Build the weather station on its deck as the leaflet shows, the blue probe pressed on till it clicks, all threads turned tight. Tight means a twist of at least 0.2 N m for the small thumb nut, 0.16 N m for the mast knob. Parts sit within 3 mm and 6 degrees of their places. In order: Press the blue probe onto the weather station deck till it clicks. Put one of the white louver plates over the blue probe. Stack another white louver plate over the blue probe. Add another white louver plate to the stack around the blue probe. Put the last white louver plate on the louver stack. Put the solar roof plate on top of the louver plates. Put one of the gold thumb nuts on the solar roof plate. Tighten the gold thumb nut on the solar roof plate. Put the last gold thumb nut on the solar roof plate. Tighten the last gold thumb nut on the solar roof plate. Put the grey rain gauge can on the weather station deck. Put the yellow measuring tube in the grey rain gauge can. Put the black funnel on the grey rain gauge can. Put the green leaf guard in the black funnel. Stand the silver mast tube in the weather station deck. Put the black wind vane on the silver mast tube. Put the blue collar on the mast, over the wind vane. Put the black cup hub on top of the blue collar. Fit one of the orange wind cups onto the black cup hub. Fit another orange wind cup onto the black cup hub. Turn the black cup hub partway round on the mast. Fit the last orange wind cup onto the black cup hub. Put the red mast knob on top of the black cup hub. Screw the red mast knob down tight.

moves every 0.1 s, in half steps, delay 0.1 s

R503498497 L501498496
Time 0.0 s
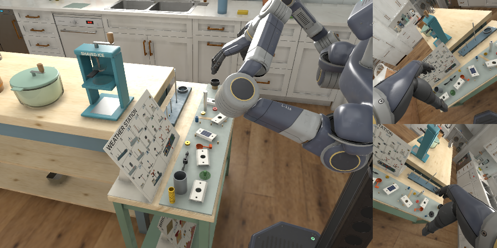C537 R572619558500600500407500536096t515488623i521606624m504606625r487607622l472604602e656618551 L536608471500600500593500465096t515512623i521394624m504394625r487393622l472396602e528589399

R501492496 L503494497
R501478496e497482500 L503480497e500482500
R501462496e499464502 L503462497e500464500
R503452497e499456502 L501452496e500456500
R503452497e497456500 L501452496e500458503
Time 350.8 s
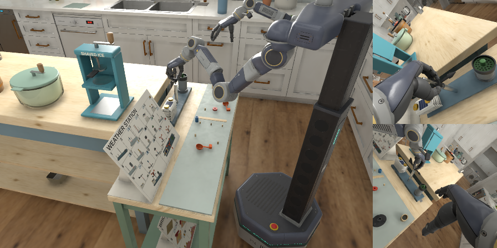C537 R550645646483598497403483481096t515488623i521606624m504606625r487607622l472604602e655628647 L481679594497600497596502473014t515467624i524438625m506438625r490458556l478458551e541661525

L501514498
hold
hold
Lt500492498i499505499m500504499r500499500
Lt500497500i500502500m500501500
Lt500501500i500499500m500499500r500501500
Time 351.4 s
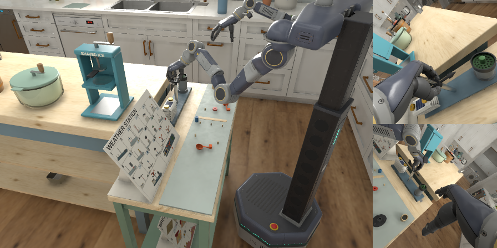C537 R550645646483598497403483481096t515488623i521606624m504606625r487607622l472604602e655628647 L481682594497600497596503473014t515467624i524438625m506438625r490458556l478458551e542663524

L500494497t500502500i500498500m500498500r500501500
L500470497t500503500i500496500m500497500
L501438498t500504500i500495500m500496500
L501414498500500500500t500505500i500495500m500495500r500500503l501502502
L503400497t500505500m500496500r500501504l500502505e463456524
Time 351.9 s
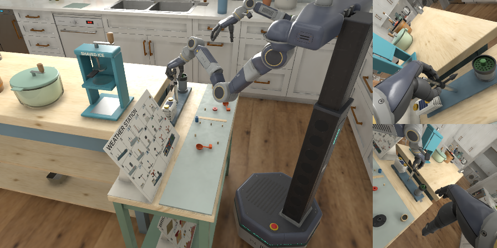C537 R550645646483599497403483481096t515488623i521606624m504606625r487607622l472604602e655628647 L481676594497600497596502473022t515471624i524434625m506434625r490458556l478458551e540660525

L509398487m500497500r500501507l500501504
L518412473i500499500l500501503
L528466455r500501504l500499503
L537520442501500498500r500500502l500500503
L539558439r500500502
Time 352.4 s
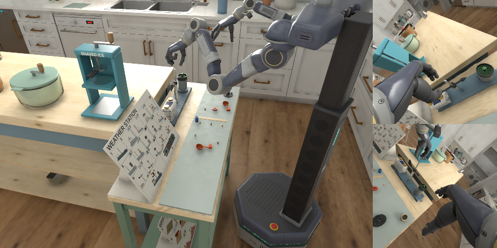C537 R550645647483598497403483481096t515488623i521606624m504606625r487607622l472604602e655628647 L484654589497600497596503473031t515476624i524430625m506430625r490460564l478461556e535654527

L537574442500498497500t500501500
L536580444l501500501
L536580446501500498500
L537578445
L536578444501500498500l500500501
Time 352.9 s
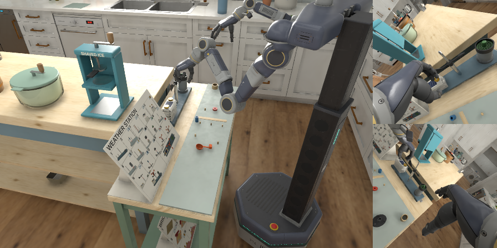C537 R550645646483598497403483481096t515488623i521606624m504606625r487607622l472604602e655628647 L494674573498600499596501473032t515477624i524430625m506430625r490460566l479460559e550671513

L536578444
L537578445
L536578446501500498500
L534574448
L528562455
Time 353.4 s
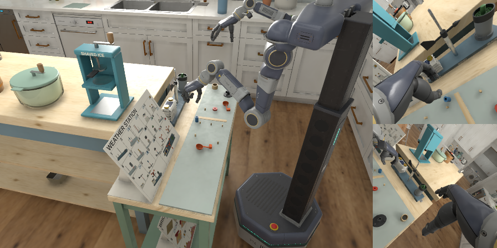C537 R550645646483598497403483481096t515488623i521606624m504606625r487607622l472604602e655628647 L504695559500600500596500473032t515477624i524430625m506430625r490460566l479460560e577680500

L523546467
L511524481
hold
hold
hold
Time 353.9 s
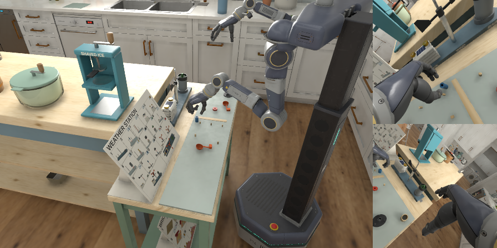C537 R550645646483598497403483481096t515488623i521606624m504606625r487607622l472604602e654628647 L509706552500600500596500473032t515477624i524430625m506430625r490460566l479460560e592679496

L503520500
L503540500
L501546498
L500540500
L500524500
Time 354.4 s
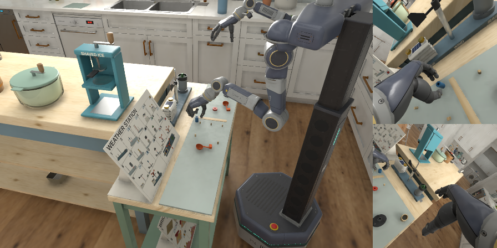C537 R550645646483598497403483481096t515488623i521606624m504606625r487607622l472604602e655628647 L509713552500600500596500473032t515477624i524430625m506430625r490460566l479460560e594679496

hold
hold
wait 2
Lt500497500i500503500m500504500
Lt500489500i500511500m500511500
Li500511500m500511500
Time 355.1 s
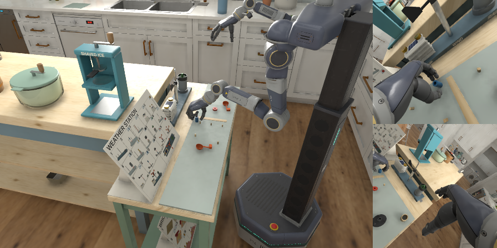C537 R550645646483598497403483481096t515488623i521606624m504606625r487607622l472604602e655628647 L509716552500600500596500473031t515476624i524430625m506431625r490460566l479460560e594679496

Lt500490500i500505500m500505500
Lt500498500i500504500m500504500
Lt501499499i500502499m500502499
Lt501496498i499504499m500504498r500500498l500500498
Lt501490496i499504498m500505497r500500497
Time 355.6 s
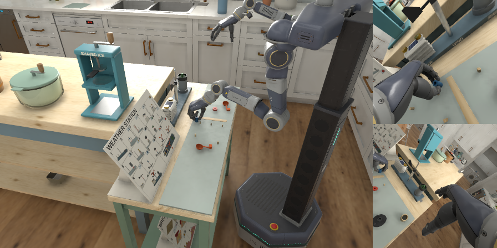C537 R550645646483598497403483481096t515488623i521606624m504606625r487607622l472604602e655628647 L509716552500600500596500473012t515468624i524441625m506440626r490460566l479460560e594679496

Lt501490497m500504498l501500497
Li499505499r500500497
Li499505499m500504499r500500497l501499498
Ll500500498
Lr500500497l500500498
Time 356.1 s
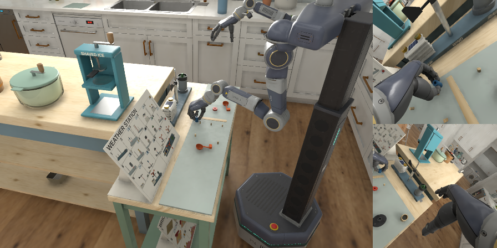C537 R550645646483598497403483481096t515488623i521606624m504606625r487607622l472604602e655628647 L509716552500600500596500473010t515466623i524441625m506441625r490460561l479460556e594679496

L498494499
L496470505m499505498r500499497l500499498
L491442513
L481424528501502498500
L472418542501506498500r499499499l500499498
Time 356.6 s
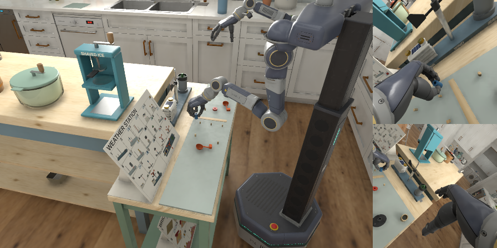C537 R550645646483598497403483481096t515488623i521606624m504606625r487607622l472604602e655628647 L508709553500600500596500473010t515466623i524441625m506441625r491459558l479459553e590680497

L467416548500506500500
L467416548500506500500e390486529
L467416548500506500500r500499499e392476531
L466416545500506500500
L468418549500506500500
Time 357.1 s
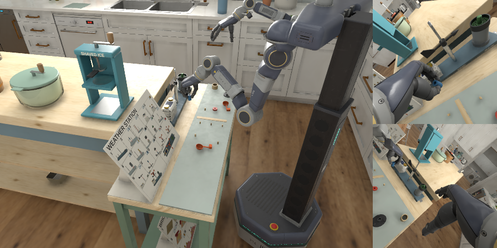C537 R550645646483598497403483481096t515488623i521606624m504606625r487607622l472604602e655628647 L499687566500600500595500468010t515466623i524441625m506442625r490458557l478458551e563677504

L467418548503504500500
L467416548503506500500
L468416546500506500500
L468416546500506500500
L468422549502506501500
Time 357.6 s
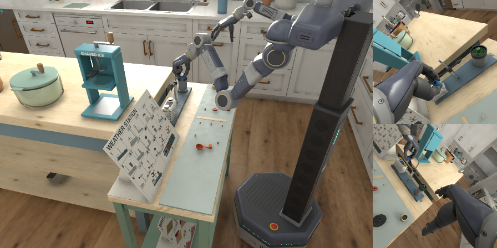C537 R550645646483598497403483481096t515488623i521606624m504606625r487607622l472604602e655628647 L489664580500600500593500463010t515466623i524441625m506442625r490458556l478458551e541664517

L467442551502506501500
L467468548500506500500
L476502534
L487524518502502501500
L496522505
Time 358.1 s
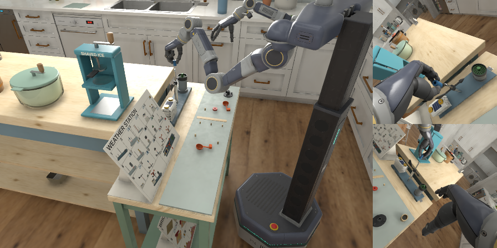C537 R550645647483598497403483481096t515488623i521606624m504606625r487607622l472604602e655628647 L481653593501600500591499459010t515466623i524441625m506442625r490458556l478458551e531651528

hold
L501500496
hold
L501500498
L504502498505500504500
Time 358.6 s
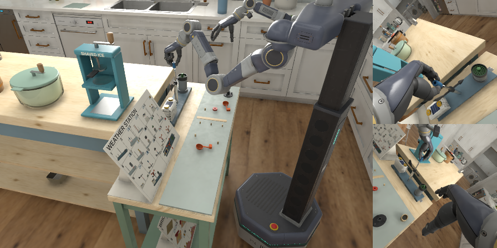C537 R550645646483598497403483481096t515488623i521606624m504606625r487607622l472604602e655628647 L480655594500600500591500458010t515466623i524441625m506442625r490458556l478458551e532652527

L507506498508500507500
L505506497
L503506497t500492498i499505498
L501504498
L501504498
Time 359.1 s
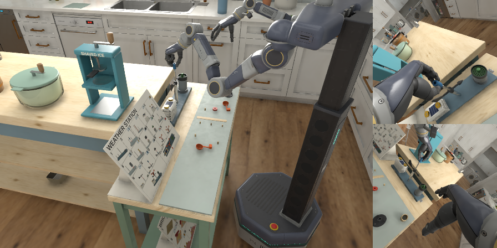C537 R550645646483598497403483481096t515488623i521606624m504606625r487607622l472604602e655628647 L481657594497600504591504458010t514466623i524442625m506442625r490458556l478458551e534655525

L501504498
L503506497
L503508497
L501508498
hold
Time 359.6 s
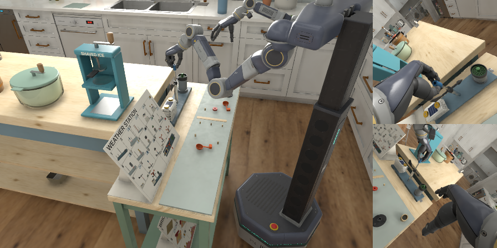C537 R550645646483598497403483481096t515488623i521606624m504606625r487607622l472604602e655628647 L481659594497600504591504458010t513466624i524442625m506442625r490458556l478458551e535656525

hold
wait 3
L501496496
hold
Lt503491498
hold
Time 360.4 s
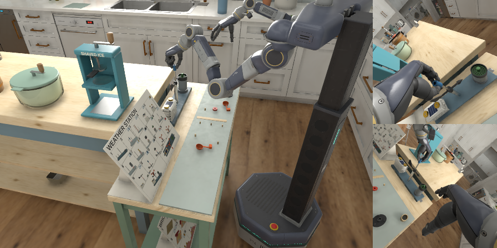C537 R550645646483598497403483481096t515488623i521606624m504606625r487607622l472604602e655628647 L481659594497600504591504458010t513466624i524442625m506442625r490458556l478458551e535656525

hold
L503516500494500500500
L503534503490500502500e500502497
L503550503492500501500
L501558498497500500500
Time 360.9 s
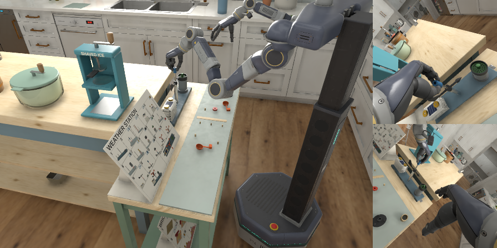C537 R550645646483598497403483481096t515488623i521606624m504606625r487607622l472604602e655628647 L481664594497600499591503458010t515466624i524441625m506442625r490458556l478458551e535657524

L503554497
L501542496
L500524497
L501512498
hold
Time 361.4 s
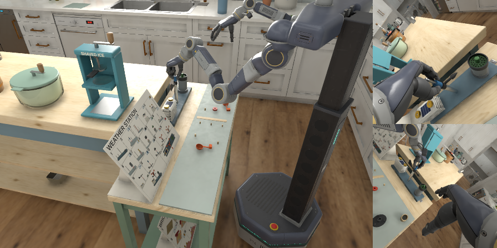C537 R550645646483598497403483481096t515488623i521606624m504606625r487607622l472604602e655628648 L481676594497600498591502458010t515466624i524441625m506442625r490458556l478458551e539661522

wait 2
Lt501494498i499504499m500503499
Lt500498500i500501500m500501500
L501498498t500501500i500499500m500499500
L501492498t500502500i500498500m500498500
L501466498t500503500i500497500m500497500
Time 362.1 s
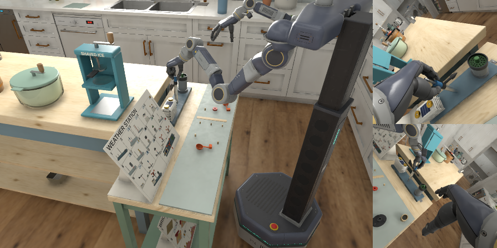C537 R550645646483598497403483481096t515488623i521606624m504606625r487607622l472604602e655628647 L481676594497600498591502458012t514468624i524440625m506441625r490458556l478458551e539661522

L501434498t500504500i500496500m500496500
L510412501t501506500i500492500m500492500r500500503l500502504
L523404504500502500500t501505500r500501504l500501503
L549418513500506500500t501504500r500500505l501502506
L571446519501508498500m500498500r500501504
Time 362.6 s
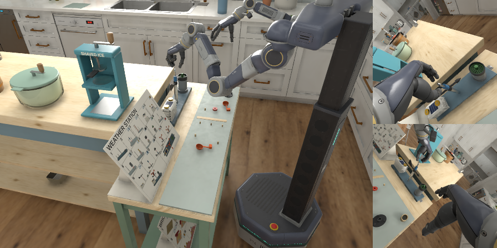C537 R550645646483598497403483481096t515488623i521606624m504606625r487607622l472604602e655628648 L484656595496600499590503457027t515474624i524432625m506432625r490458559l478460554e534655526

L581498522500508497500r500500503l500500503
L583540524498508499500r500500502l500500502e530528499
L584562522500508500500r500500502l500500502e536538489
L584564522501508498500
L581564522501508498500
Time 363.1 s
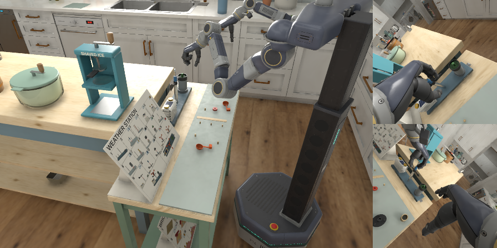C537 R550645646483598497403483481096t515488623i521606624m504606625r487607622l472604602e655628648 L506662602497600499587502450029t515475624i524431625m506431625r490458564l478461559e540659528

L583564524501508498500r500501501
L583566524500508497500
L581564522500508497500r500501501
L581564522501508498500
L581564522500510500500
